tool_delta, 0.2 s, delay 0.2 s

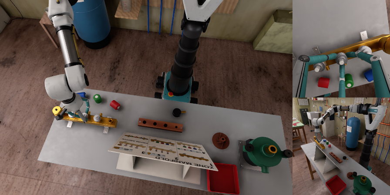R -321 856 328, 1 100 -1, -54 1 84, 26, tips 0 -19 198, 19 9 199, -14 11 199. Base. Camera 947, -1 89 45, 100 2 0

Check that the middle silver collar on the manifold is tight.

R501500496500500465499t500499500i501500500m499501500 B500500500
